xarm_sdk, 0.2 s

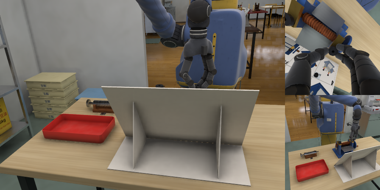R 741 105 175, 0 0 -100, -70 71 0, 20, tips 0 -23 176, 15 20 177, -15 20 178. Camera 1589 312 492, -82 -43 -38, -44 89 -7
arm.set_servo_cartesian([740.8, 104.8, 175.3, 179.9, 0.3, -135.6])
arm.set_gripper_position(113)
arm.move_thumb(0.0, -22.8, 175.9)
arm.move_index(15.2, 20.0, 177.4)
arm.move_middle(-15.2, 19.9, 177.9)

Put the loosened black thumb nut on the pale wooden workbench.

arm.set_servo_cartesian([740.5, 105.3, 176.2, 180.3, 0.2, -111.1])
arm.set_gripper_position(30)
arm.move_thumb(0.0, -2.6, 167.7)
arm.move_index(15.2, 5.1, 172.4)
arm.move_middle(-15.2, 3.1, 171.9)
